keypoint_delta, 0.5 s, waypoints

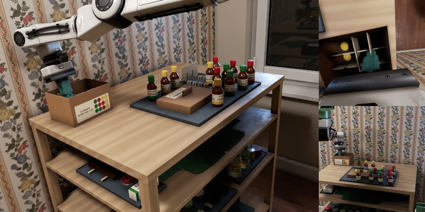R -338 334 939, 24 95 -19, -61 0 -80, 2. Base. Camera 412, -3 38 92, 100 8 0

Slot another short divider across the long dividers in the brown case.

R501511502496500497502500504 B500500500
